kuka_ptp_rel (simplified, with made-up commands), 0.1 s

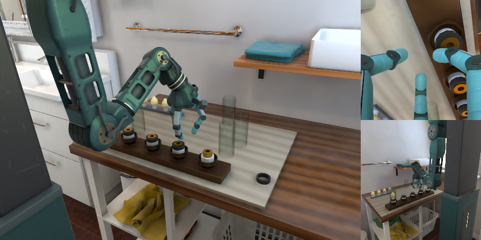R joints 1 -2 122 -29 -91 -140, 394 -60 104, 0 0 -100, -65 76 0, 41, tips 0 -30 152, 25 14 151, -24 14 151. Torso joints 760. Base. Camera -256 -492 528, 74 51 -44, 55 -83 -4

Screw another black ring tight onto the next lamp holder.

PTP_REL {A1 1.74, A2 -2.72, A3 1.88, A4 3.26, A5 2.72, A6 -4.43}
GRIP(49.2)
